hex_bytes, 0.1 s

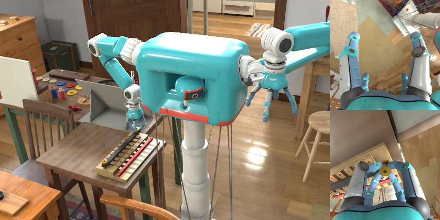R -211 1082 1686, 0 100 -1, 99 -1 -12, 22, tips 0 -17 123, 17 0 123, 0 18 123, -18 0 123. L 298 603 1024, 0 100 -1, -90 0 44, 126, tips 0 73 123, 73 0 123, 0 -73 123, -73 0 123. Base. Camera 1162, -3 50 86, 100 6 0

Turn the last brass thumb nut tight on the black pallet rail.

7FE7FB8028018007AFEE78007CC80D84080081A7F384D81A7B280081A800800800800800800000800800800800800800800800800800800800800800800
